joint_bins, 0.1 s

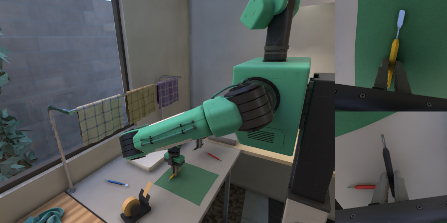R joints 38 44 -67 114 51 -89 -19, 449 -196 91, -1 0 -100, 99 -16 -1, 11. L joints 66 20 -109 93 64 -66 -7, 483 41 21, 0 0 -100, -100 -1 0, 11. Torso joints 793. Base. Camera -40 773 730, 56 -75 -34, -81 -58 -5

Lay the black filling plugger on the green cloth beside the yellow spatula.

128 128 128 128 128 128 128 19 128 128 128 128 128 128 128 19 128 128 128 128
